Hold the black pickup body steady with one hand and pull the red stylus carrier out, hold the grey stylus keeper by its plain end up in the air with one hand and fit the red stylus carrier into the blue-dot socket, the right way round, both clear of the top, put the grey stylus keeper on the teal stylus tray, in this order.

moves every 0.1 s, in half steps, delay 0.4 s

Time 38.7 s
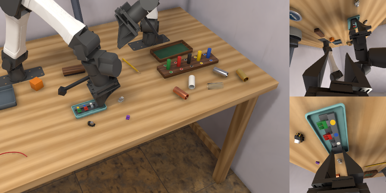C543 R462684436526595519459493591036 L476639466426560470507462408049

R504466493
R505450491497500496524
R498422490
R493400487498500495500
R489396486
R489410486
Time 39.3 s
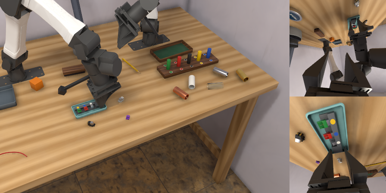C543 R461682436525595519458493591036 L476639466426560470507462408049

R491434491
R494454495
R497468496
hold
hold
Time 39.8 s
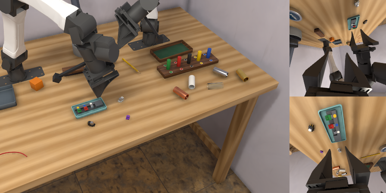C543 R459666434526595518459494591060 L476639466426560470507462408049

hold
hold
hold
hold
hold
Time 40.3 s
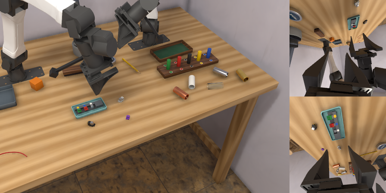C543 R459663434525595519459493591060 L476639466426560470507462408049

hold
hold
hold
hold
hold
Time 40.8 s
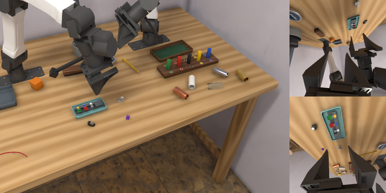C543 R459663434525595519459493591060 L476639466426560470507462408049

hold
hold
hold
hold
hold
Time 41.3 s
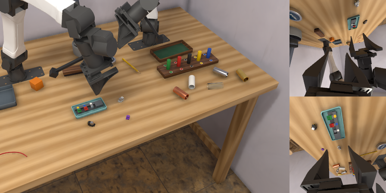C543 R459663434525595519459493591060 L476639466426560470507462408049

done
